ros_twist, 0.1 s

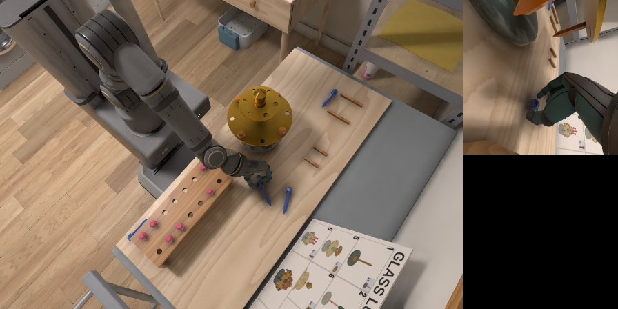R 494 59 30, 37 -21 -91, 50 87 0, 19, tips 13 17 104, 13 61 106, 5 37 62. Base. Camera 619 -126 804, -30 24 -92, 77 64 -8

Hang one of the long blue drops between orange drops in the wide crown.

twist: {linear: {x: 0.000, y: -0.008, z: -0.012}, angular: {x: -0.01, y: 0.00, z: 0.26}}
gripper: {position: 0.015}
thumb: {thumb_x: -0.001, thumb_y: 0.043, thumb_z: 0.005}
index: {index_x: 0.000, index_y: -0.043, index_z: 0.005}
middle: {middle_x: 0.000, middle_y: 0.000, middle_z: 0.000}
cmd_vel: {linear: {x: 0.000, y: 0.000}, angular: {z: 0.00}}
